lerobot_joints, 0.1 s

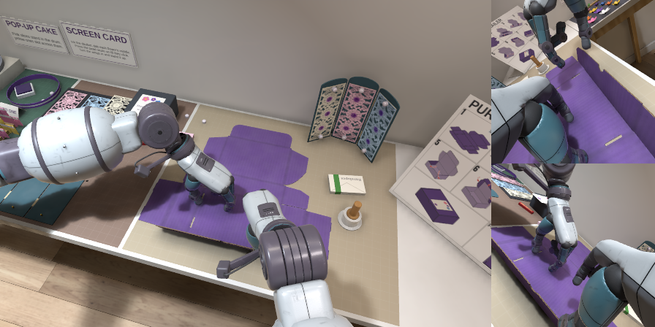R joints 16 39 -5 125 39 -65 4, 585 -270 92, 16 5 -99, 91 38 17, 37, tips 22 18 153, 22 96 154, 8 55 93. L joints 70 17 -67 82 75 -62 -39, 668 -142 22, 1 -1 -100, 0 100 -1, 34, tips 22 -20 153, 21 -96 155, 8 -54 93. Torso joints 513. Base. Camera 236 -320 745, 62 14 -77, 26 -97 3
{"right_j1.pos": 16.4, "right_j2.pos": 39.4, "right_j3.pos": -4.9, "right_j4.pos": 125.0, "right_j5.pos": 38.6, "right_j6.pos": -65.4, "right_j7.pos": 4.3, "right_grip.pos": 31, "right_thumb_x.pos": 21.6, "right_thumb_y.pos": 17.8, "right_thumb_z.pos": 153.4, "right_index_x.pos": 21.6, "right_index_y.pos": 96.2, "right_index_z.pos": 154.3, "right_middle_x.pos": 8.2, "right_middle_y.pos": 54.6, "right_middle_z.pos": 93.1, "left_j1.pos": 69.7, "left_j2.pos": 17.5, "left_j3.pos": -67.0, "left_j4.pos": 81.9, "left_j5.pos": 74.9, "left_j6.pos": -62.3, "left_j7.pos": -39.1, "left_grip.pos": 29, "left_thumb_x.pos": 22.1, "left_thumb_y.pos": -20.2, "left_thumb_z.pos": 153.3, "left_index_x.pos": 21.5, "left_index_y.pos": -95.7, "left_index_z.pos": 154.8, "left_middle_x.pos": 8.5, "left_middle_y.pos": -54.4, "left_middle_z.pos": 92.9, "t1.pos": 513.0, "forward.pos": 0.0, "left.pos": 0.0, "turn_left.pos": 0.0}

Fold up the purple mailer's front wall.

{"right_j1.pos": 17.4, "right_j2.pos": 45.3, "right_j3.pos": -5.3, "right_j4.pos": 122.9, "right_j5.pos": 51.4, "right_j6.pos": -64.4, "right_j7.pos": -4.9, "right_grip.pos": 30, "right_thumb_x.pos": 21.2, "right_thumb_y.pos": 18.8, "right_thumb_z.pos": 153.3, "right_index_x.pos": 21.4, "right_index_y.pos": 96.1, "right_index_z.pos": 154.1, "right_middle_x.pos": 8.1, "right_middle_y.pos": 54.9, "right_middle_z.pos": 92.8, "left_j1.pos": 69.2, "left_j2.pos": 17.2, "left_j3.pos": -67.4, "left_j4.pos": 80.7, "left_j5.pos": 74.9, "left_j6.pos": -61.9, "left_j7.pos": -40.4, "left_grip.pos": 31, "left_thumb_x.pos": 19.1, "left_thumb_y.pos": -20.2, "left_thumb_z.pos": 153.3, "left_index_x.pos": 22.2, "left_index_y.pos": -101.1, "left_index_z.pos": 155.5, "left_middle_x.pos": 8.4, "left_middle_y.pos": -54.8, "left_middle_z.pos": 93.2, "t1.pos": 511.8, "forward.pos": 0.0, "left.pos": -0.1, "turn_left.pos": 0.0}
